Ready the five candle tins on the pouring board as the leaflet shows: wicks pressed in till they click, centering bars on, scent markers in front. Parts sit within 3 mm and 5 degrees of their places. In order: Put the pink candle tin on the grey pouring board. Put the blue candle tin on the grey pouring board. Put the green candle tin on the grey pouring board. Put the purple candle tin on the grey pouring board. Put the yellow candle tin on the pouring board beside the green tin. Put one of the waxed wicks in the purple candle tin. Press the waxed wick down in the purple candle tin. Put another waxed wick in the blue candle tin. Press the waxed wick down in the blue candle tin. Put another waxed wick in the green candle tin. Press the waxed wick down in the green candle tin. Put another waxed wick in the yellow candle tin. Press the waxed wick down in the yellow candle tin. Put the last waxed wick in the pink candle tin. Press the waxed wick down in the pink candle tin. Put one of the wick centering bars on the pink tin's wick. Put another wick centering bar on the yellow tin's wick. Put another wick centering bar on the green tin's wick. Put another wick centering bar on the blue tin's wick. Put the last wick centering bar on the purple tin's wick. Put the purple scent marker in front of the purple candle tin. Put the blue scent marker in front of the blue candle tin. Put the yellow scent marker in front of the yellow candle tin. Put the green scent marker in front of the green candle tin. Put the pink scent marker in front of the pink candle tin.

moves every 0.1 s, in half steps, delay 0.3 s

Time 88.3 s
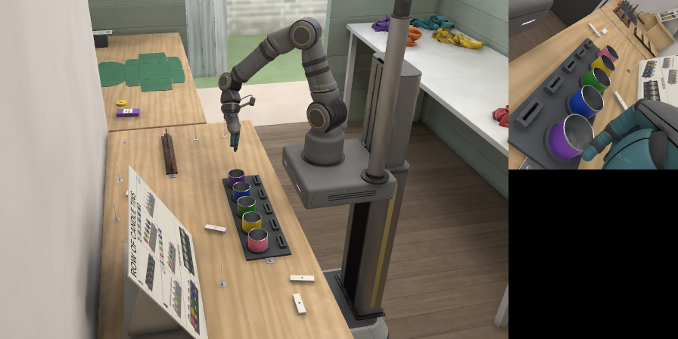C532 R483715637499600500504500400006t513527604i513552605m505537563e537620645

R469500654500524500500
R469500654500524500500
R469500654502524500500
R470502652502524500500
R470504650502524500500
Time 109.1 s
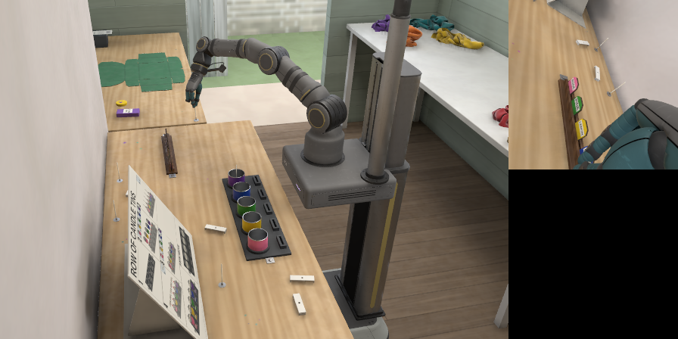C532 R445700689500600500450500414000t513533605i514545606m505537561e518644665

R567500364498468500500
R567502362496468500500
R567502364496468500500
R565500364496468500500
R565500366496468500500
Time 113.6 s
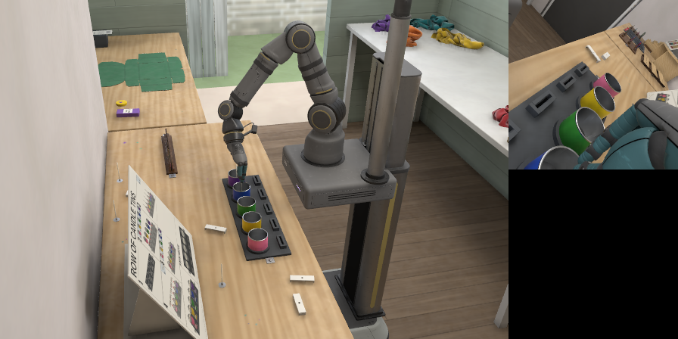C532 R491722593501600493522493403000t513533605i514545606m505537561e533620635

R500500500
hold
hold
Rt499501500i500499500
Rt500499500i500500501
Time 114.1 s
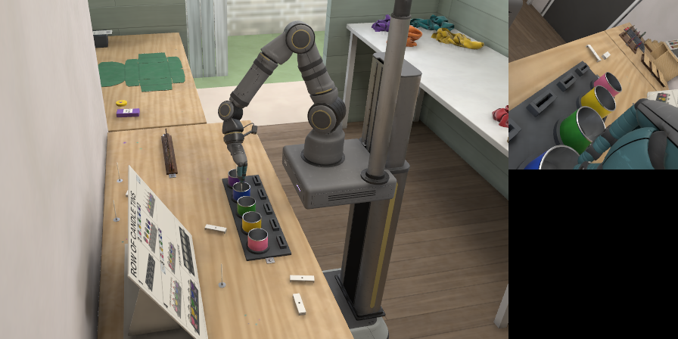C532 R491722593501600493522493403000t512533605i514546606m505537561e533620635

Ri500501500
Rt501498500i500501500
Rt501497500i500503499
Rt500497500i499506500
Rt500494500i499509499m500500501
Rt500496500i499506500
hold
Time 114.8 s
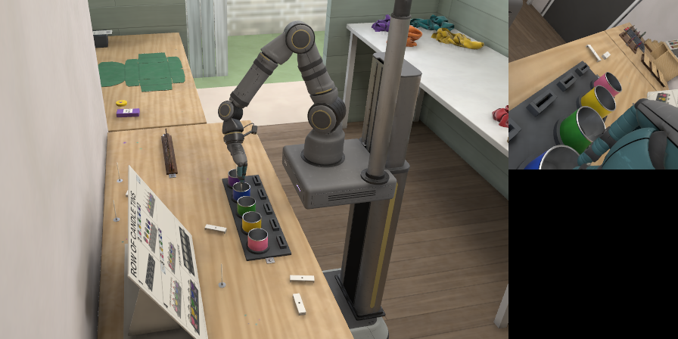C532 R491722593501600493522493403001t513529605i513548606m505537561e533620635

Ri500501500m500500501
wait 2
R500490502
R500474502
R497466510492500499500
R494470521480500496500
R491482529475500493500
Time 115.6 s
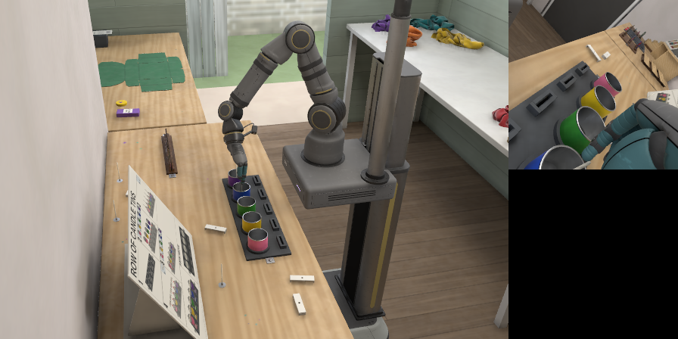C532 R491721593501600493522493403006t513526605i513552605m505537562e534620635

hold
R497496514488500497500
hold
hold
hold
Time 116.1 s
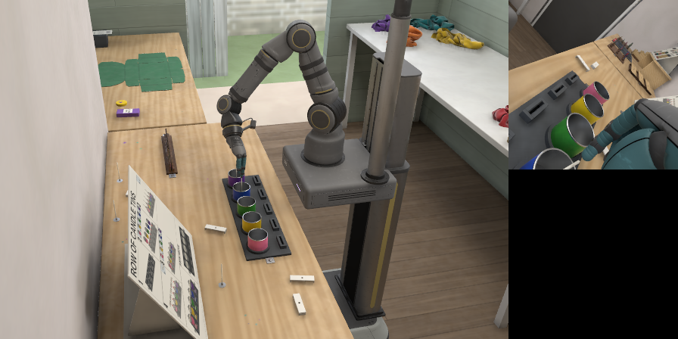C532 R490717596504598482522482404006t513526605i513552605m505537562e533620637

hold
R498504502
R500506502
R500508502
R500508502
R500510500
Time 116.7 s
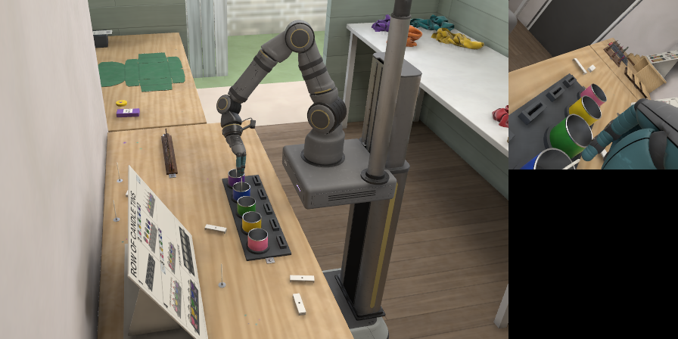C532 R490717596504598481521481404006t513526605i513552605m505537562e533620638

R498514500
R498516500
R498520502
hold
hold
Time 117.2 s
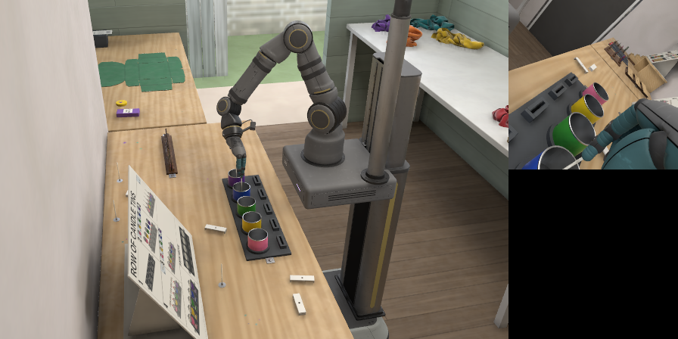C532 R490719596504598481522481404006t513526605i513552605m505537562e532621638

R498510500
R498502500
R498492500
R498486500i500499501
R500484500
hold
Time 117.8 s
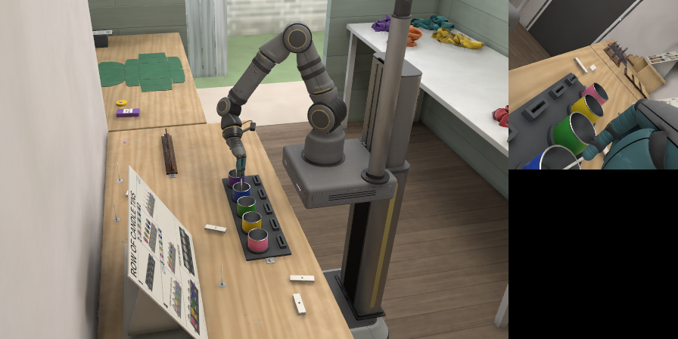C532 R490719597504598481521480404007t513526605i513553605m505537562e532621638

hold
hold
hold
hold
R486484502500502498500
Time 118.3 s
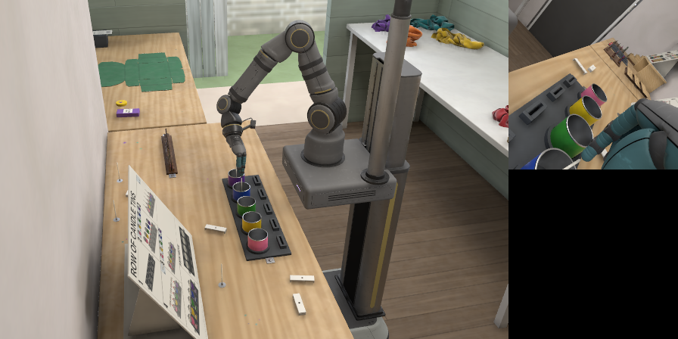C532 R490717597504598481521481404006t513526605i513552606m505537562e534620637

R473472505500506498500
R453468509500518496500
R440474514501532492500
R428484516501542490500
R424492518499548490500
R422498516499550490500
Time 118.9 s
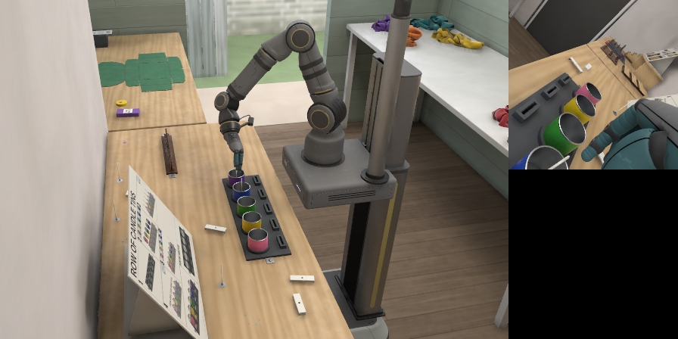C532 R485713598504598481515481403006t513526605i513552606m505537562e534620637

R422500516501552490500
R420500515501552490500
R420500515501552490500
R422500518501552490500
R422500518501552490500
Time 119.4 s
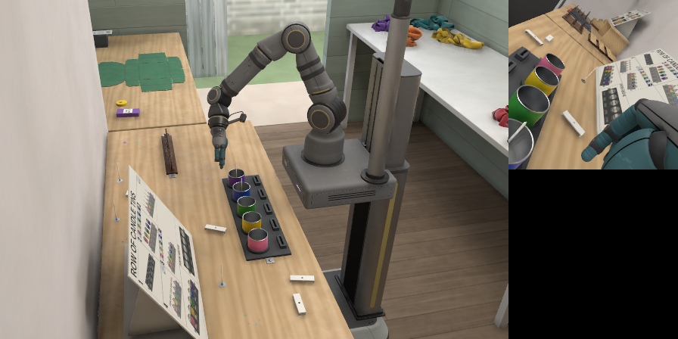C532 R472712600505598480485481403006t513526605i513552606m505537562e530622639

R422498518499552490500
R422500516499552490500
R420500517499552490500
R420500515501552490500
R422500516501552490500
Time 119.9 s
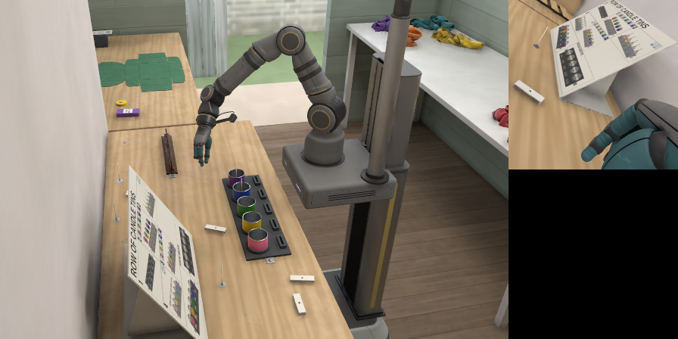C532 R457712603505598479453484413006t513526605i513552606m505537562e526624640

R422498516501552490500
R422498518499552490500
R422500518497552492500
R422500518495552493500
R422500518492552495500
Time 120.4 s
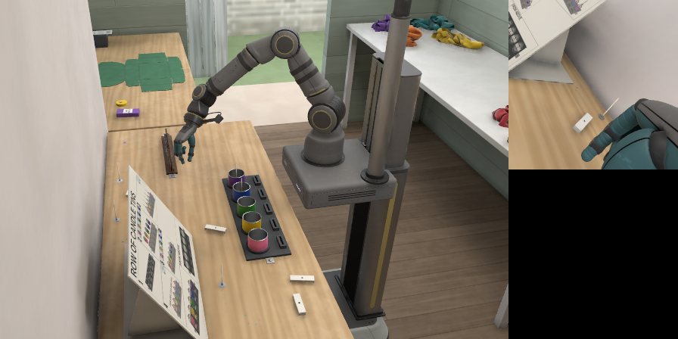C532 R441712607505597477424489436006t513526605i513552606m505537562e522627639

R422500518490552495500
R422500516490552497500
R422500516490552497500
R424500516490552497500
R424500518490552495500
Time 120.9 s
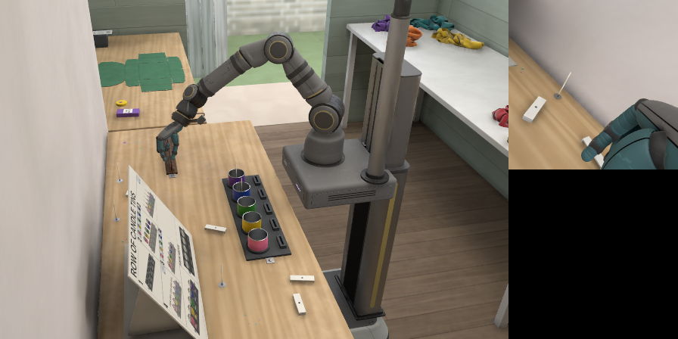C532 R428712610502596472408491463006t513526605i513552606m505537562e516630637

R424500518490552495500
R422500518490552495500
R422500516490552497500
R422498516490552497500
R424498516490554497500
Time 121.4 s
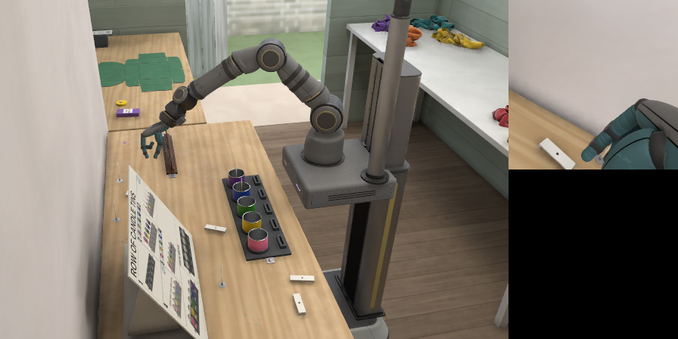C532 R412713613494594466400493499006t513526605i513552606m505537562e510635630

R424498516490552497500
R424500516492552497500
R424508514492550497500
R428518512492548497500
R441536508494534499500
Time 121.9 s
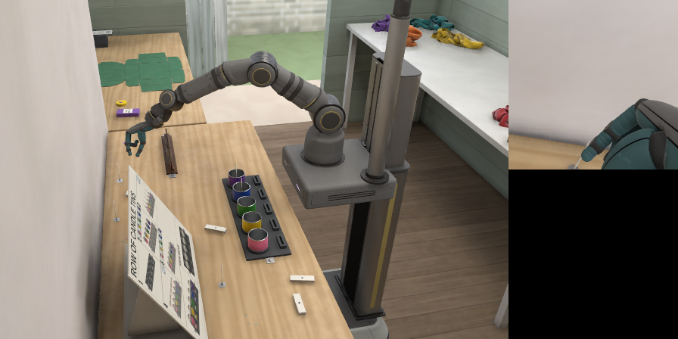C532 R397713616485592463406497533006t513526605i513552606m505537562e503645620

R457548505
R475542503
R488528503500504500500
hold
hold
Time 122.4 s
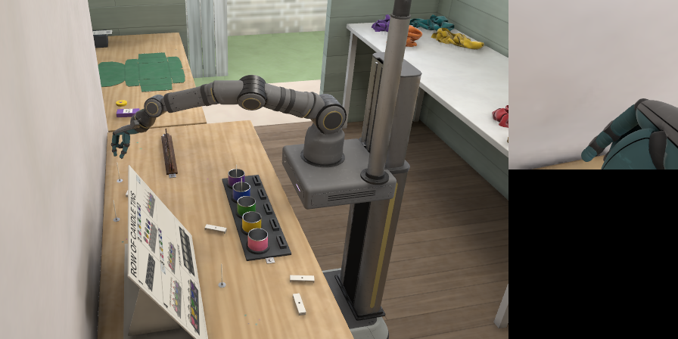C532 R386718618478591464415500552006t513526605i513552606m505537562e497661616

hold
hold
R502506502
R502512504
R502520504
R500524504
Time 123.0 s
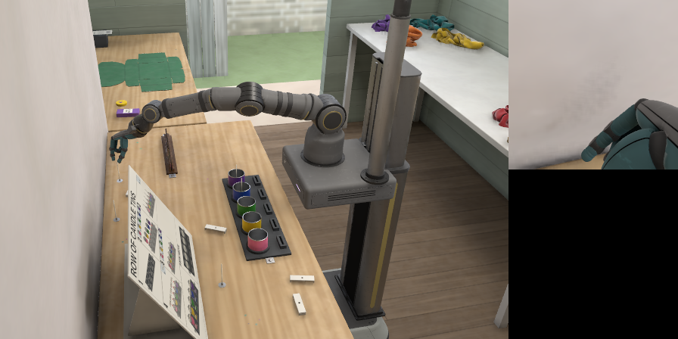C532 R385720618478591464415500553006t513526605i513552606m505537562e496663616

R500522502
R500518500
R500510500
hold
hold
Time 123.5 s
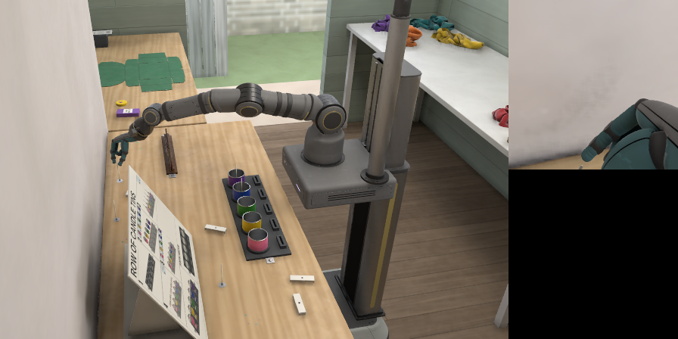C532 R386724619478591464415500553006t513526605i513552606m505537562e496665616

hold
hold
hold
hold
R502500500
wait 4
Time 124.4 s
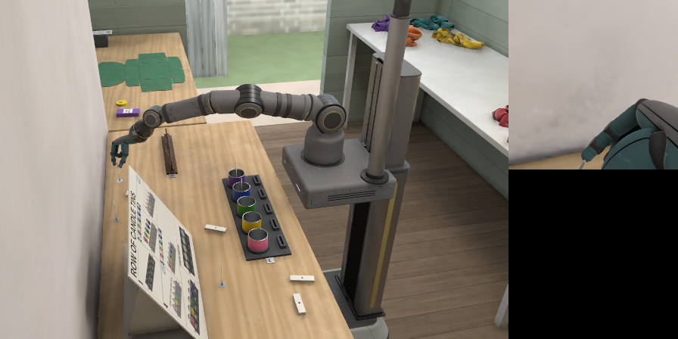C532 R386725619478591464415500553006t513526605i513552606m505537562e496665616

Rt500506500i501493500
hold
Ri501492499
Rt500506500i501494499
R500496502t499506500
R500494502t500502499
R500492502m500500499
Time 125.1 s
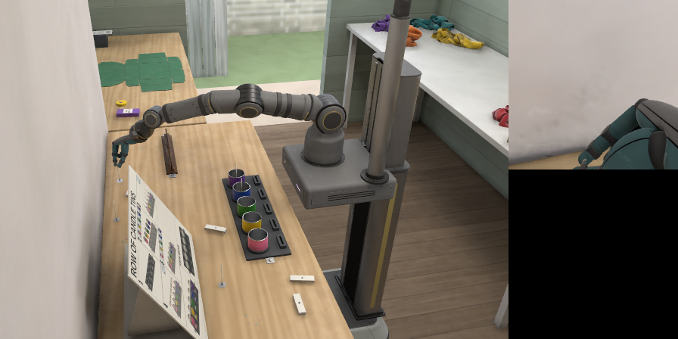C532 R386725619478591464415500553000t513531605i514545606m505537562e496665616

hold
Rm500500498
hold
hold
R502478500
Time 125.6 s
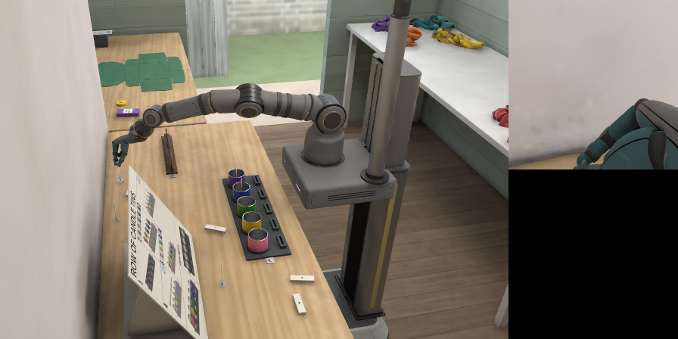C532 R386724619478591464415500553000t513532605i514544606m505537562e496665616

R502452500
R500416500
R502390498
R511378491500496500500
R522382480500488500500
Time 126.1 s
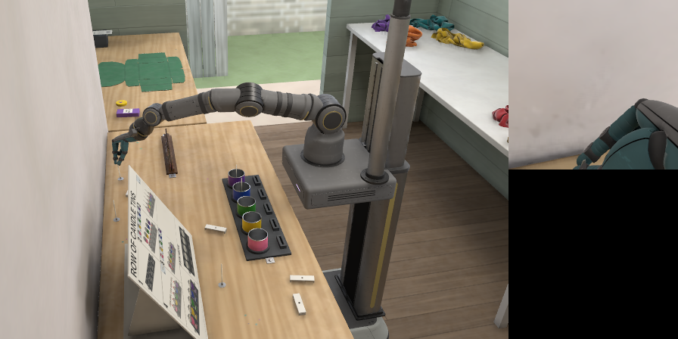C532 R386719619478591464415500553000t513531605i514544606m505537560e496662616

R533410469500476500500
R540440462500462500500
R545468457500454500500
R547484455500448500500
R547492453500446500500
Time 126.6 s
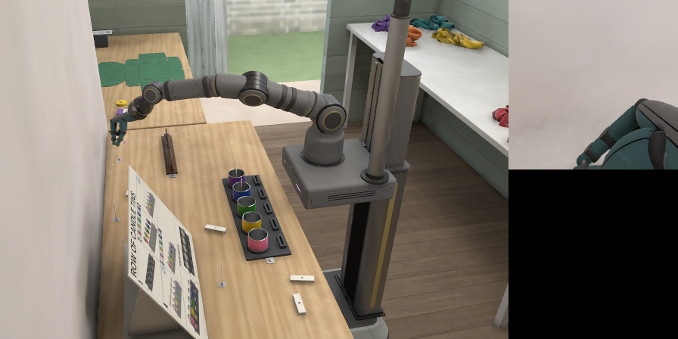C532 R390700615481591462411500545000t513531605i514544606m505537560e501651616

R549496453500446500500
R549498453498446500500
R549498453498446500500
R551498455498446500500
R551498455500444500500
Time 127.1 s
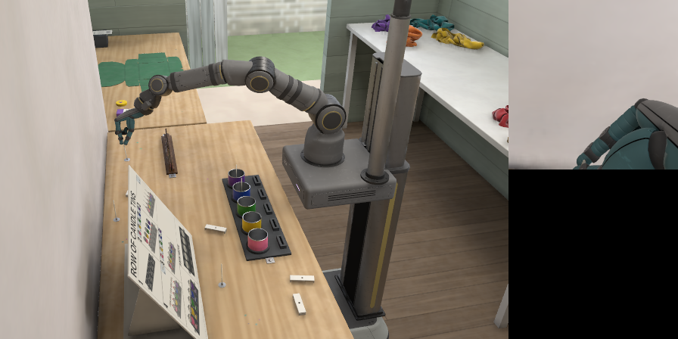C532 R399698606494591459401500513000t513531605i514544606m505537560e505643620

R555498460500446500500e505492513
R554500462500446500500e505494511
R558500464498446500500e503494508
R558500466498446500500
R560498468498446500500
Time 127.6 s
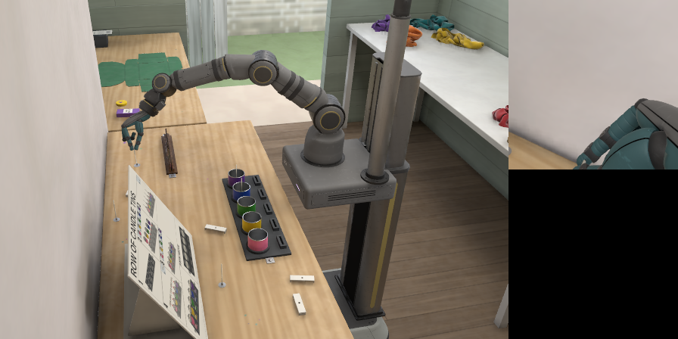C532 R408698598507591459402499481000t513531605i514544606m505537560e507640624

R562498468500446500500
R574498466500446500500
R586500465500446500500
R596500464498446498500
R603498463498446498500
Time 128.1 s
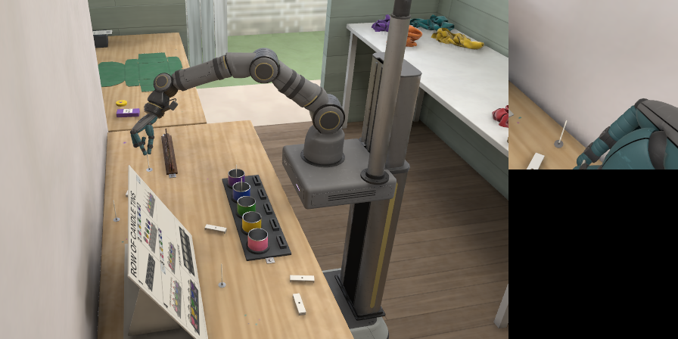C532 R420698592521591464414499449000t513531605i514544606m505537560e507639625

R606498465498446498500
R610498466500446498500
R612500470500446500500
R612500470500444500500
R611500474500444498500
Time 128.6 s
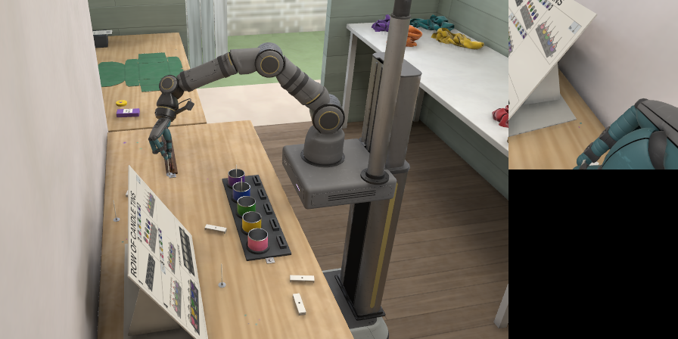C532 R440698585533591473440499420000t513531605i514544606m505537560e512633626

R611498474500444498500
R613498474500446498500
R613498474500446498500
R613500476500446498500
R613500476500446498500
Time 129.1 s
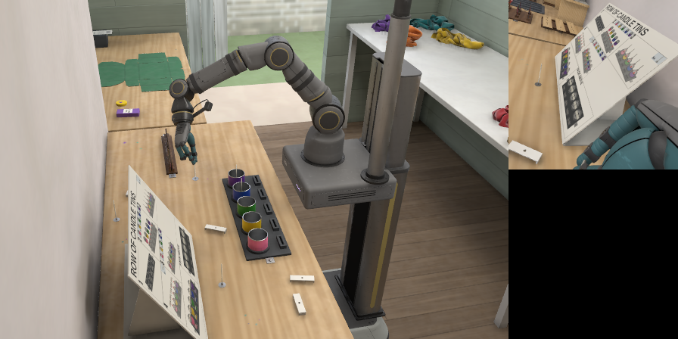C532 R459698580539591485468499405000t513531605i514544606m505537560e519628625

R613502476500446498500
R611506474500448500500
R603526477500454500500
R589548481500462500500
R564566489500474498500
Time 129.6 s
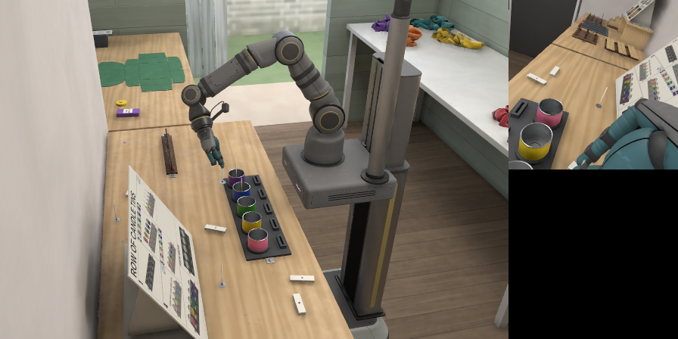C532 R481698575542591500502499400000t513531605i514544606m505537560e525623623

R537570494
R516554498
hold
hold
hold
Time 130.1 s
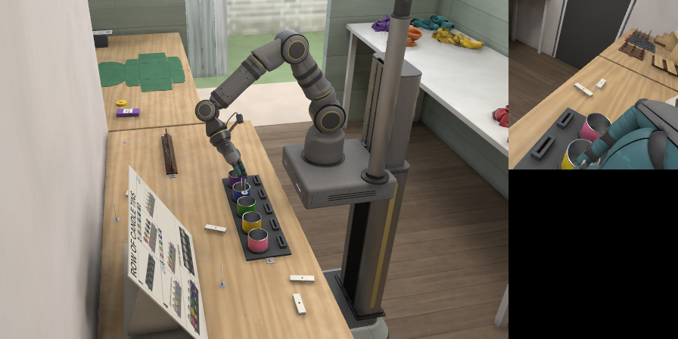C532 R494708572542590508522499403000t513531605i514544606m505537560e525624621

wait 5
R498498502
hold
hold
hold
R498502502494500497500
R498508502492500497500
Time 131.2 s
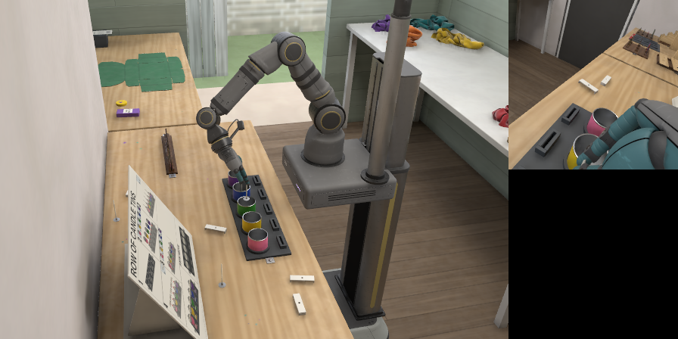C532 R495710572542590509523499403000t513531605i514544606m505537560e524624621

R498522502492500497500
R498534502
R500546502
R498550502
R500546502
R500538502
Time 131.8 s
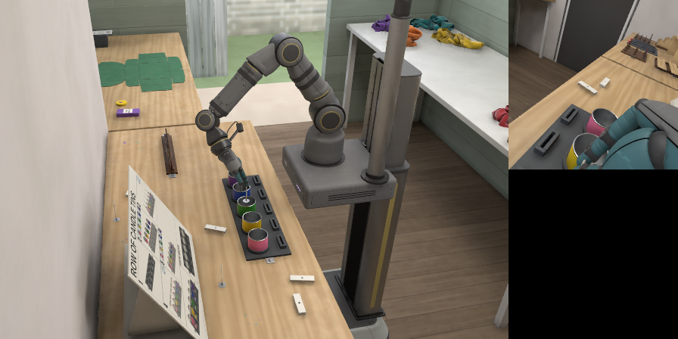C532 R495714572543590505523495403000t513531605i514544606m505537560e521626621

R500526502
R500518502
hold
hold
R500502500
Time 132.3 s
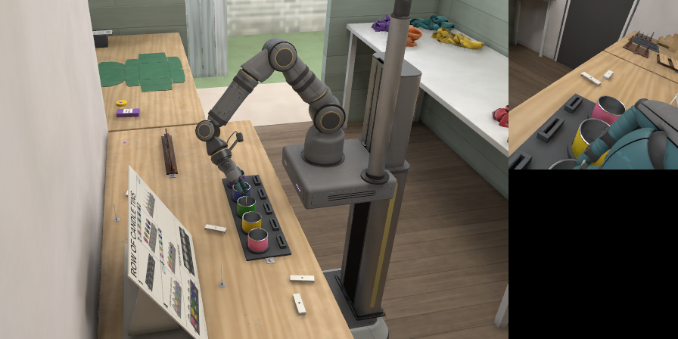C532 R495722572543590505523495403000t513531605i514544606m505537560e517629620

hold
hold
hold
Ri500499500
Rt500501500
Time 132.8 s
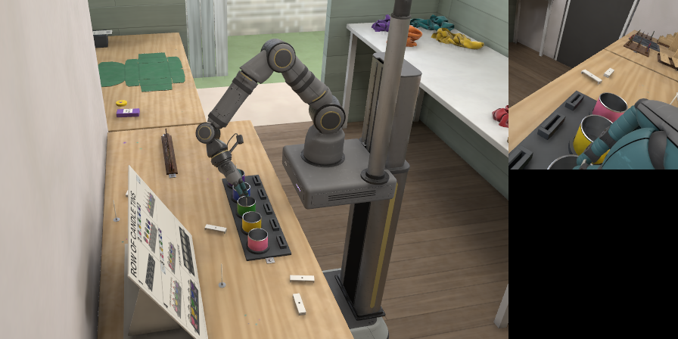C532 R495722572543590505523495403000t513531605i514544606m505537560e517630620

Rt500499500i500501500
Rt500498500
Rt500498500i500503501
Rt500498500i499505501
Rt500495500i498513501
Rt500495500i499509500m500500501
Rt500497500i499507499m500500502
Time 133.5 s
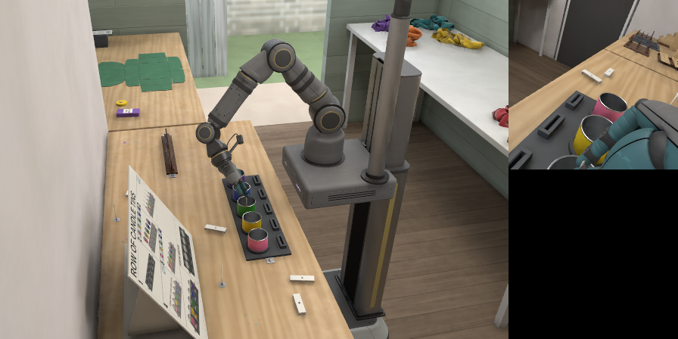C532 R495722572543590505523495403000t513529605i514544606m505537560e517630620

Rt500500499
Rt500501500
Ri500501500
hold
hold
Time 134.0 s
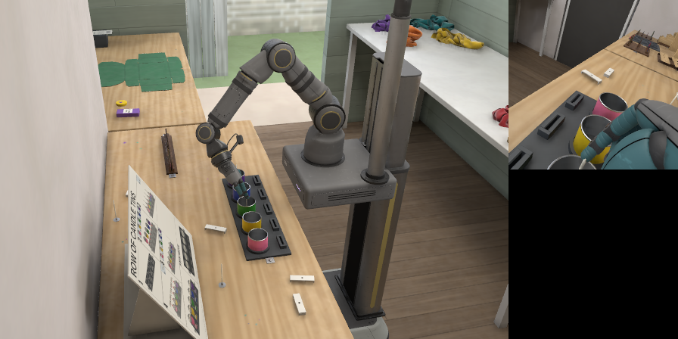C532 R495722572543590505523495403007t513526604i513552605m505537562e517630620

R500496502
R500484502
R500470502498500500500
R499464506495502508500
R501468510490502517500
R502480514483504528500
R502488516480504534500
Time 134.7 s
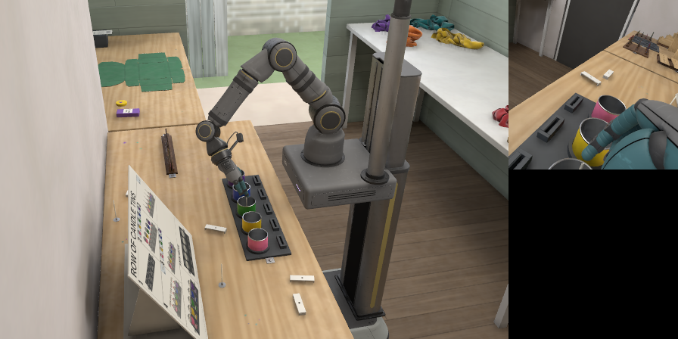C532 R495719573543590505523494403007t513526605i513553605m505537562e519628621

R502496516478506538500
R502498518478506540500
R504500517475506542500
R504500517478506540500
R502500514483504530500
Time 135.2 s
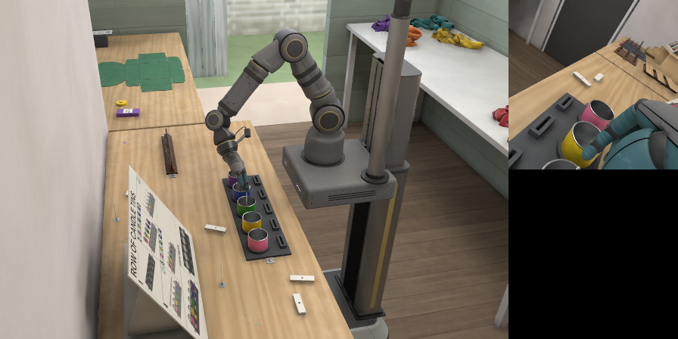C532 R494717575523597492522487403007t513526605i513553605m505537562e528622625

hold
hold
hold
hold
hold
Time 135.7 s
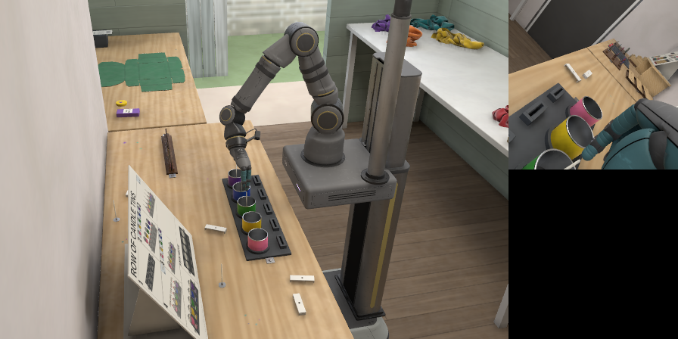C532 R494717577504598482522481404007t513526605i513553605m505537562e534619627

R498504500
R498506500
R498508500
R500508500
R500510500
R500514502
R500516502
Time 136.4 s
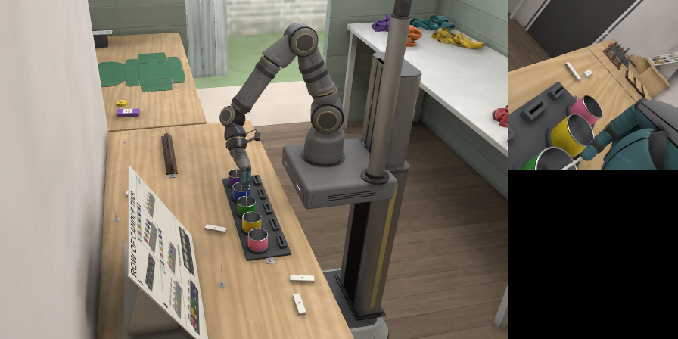C532 R494718576504598482522481404007t513526605i513553605m505537562e533619627

R498518502
R498520502
R498516500
R498508500
R498500500i499500501
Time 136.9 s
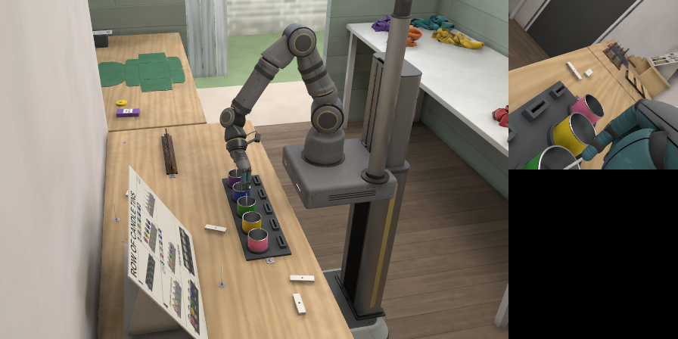C532 R494719576504598481522480405007t513526605i513553605m505537562e532620627

R498492500
R500486502
R500486502
R500488502
hold
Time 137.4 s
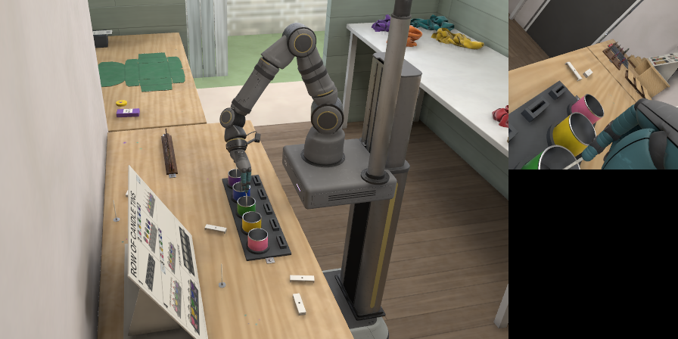C532 R494718576504598481522481404007t513526605i513553606m505537562e533620627

hold
Ri500500499
hold
R496496500
R486484497
R473470493500504498500
R447468488500518496500
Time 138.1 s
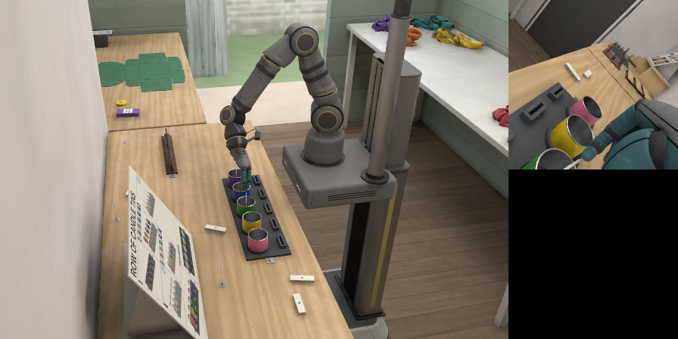C532 R494717577504598482522481404006t513526605i513552605m505537562e534619627

R427474484499532494500
R412484480499544490500
R404492478499550490500
R400496475499552490500
R400500475501552490500
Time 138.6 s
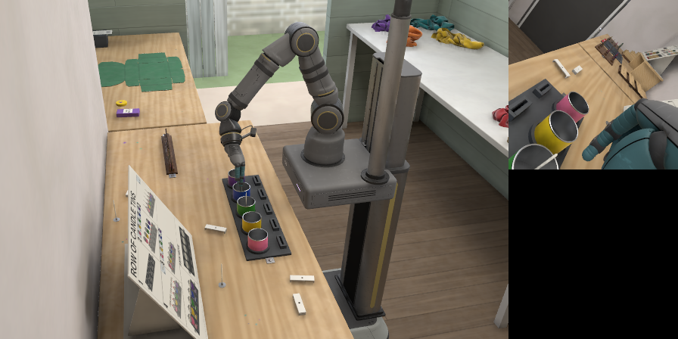C532 R487713575505598481513481403007t513526605i513553605m505537562e532620627

R400500475501552490500
R400500477501552490500
R400500477499552490500
R400500477499554490500
R400500477499554490500e469526472
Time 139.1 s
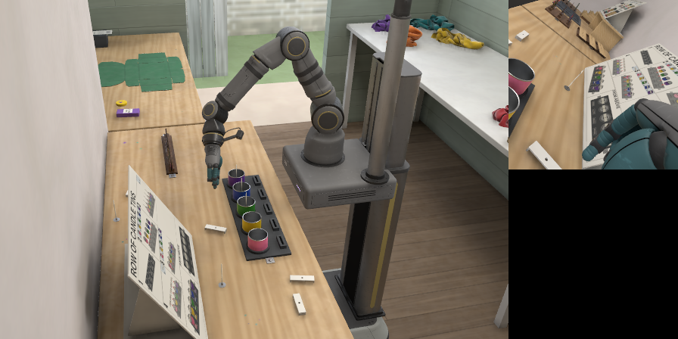C532 R467712570506598480476482405007t513526605i513553605m505537562e525623625

R400498477501554490500
R400498477501552490500
R398498479501552490500
R397500481501552490500
R399500483501554490500
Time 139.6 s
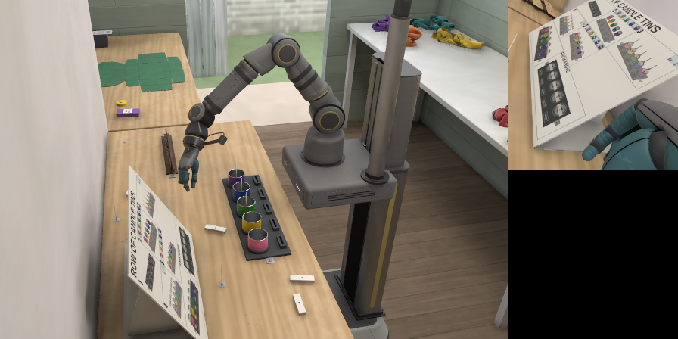C532 R448712565506597478445485418007t513526605i513553605m505537562e519628621

R409500486499554492500
R419500489497554492500
R430498492492552495500
R442498494490552495500
R448498496490552497500
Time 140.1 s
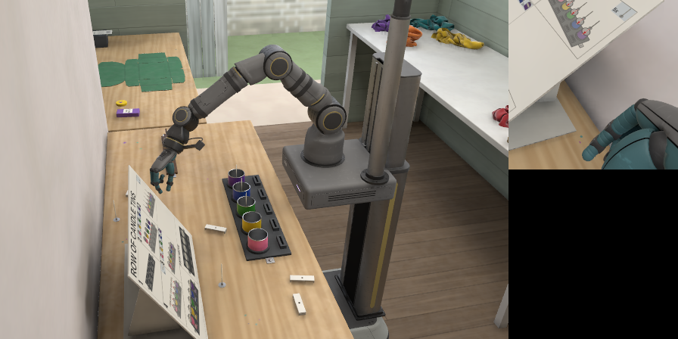C532 R430712562505597476419490442007t513526605i513553605m505537562e513635613

R452500499490554495500
R452500499490552497500
R454500501490552495500
R454500501490552497500
R453498503490552497500
